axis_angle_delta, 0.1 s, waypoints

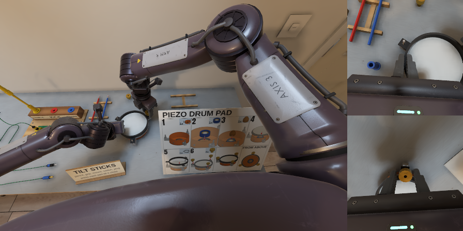R 509 63 873, 0 0 -100, -76 -65 0, 36. L 463 211 866, 62 1 -78, 1 -100 0, 4. Base. Camera 125 -8 1426, 53 -8 -85, -14 -99 0

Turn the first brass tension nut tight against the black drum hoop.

right position: 0.0 0.0 0.1; rotation: 0.01 0.00 1.00 47.6
left position: -0.1 0.0 0.1; rotation: -0.99 -0.10 0.11 0.2; gripper: 0.0
base: 0.0 0.1 0.0
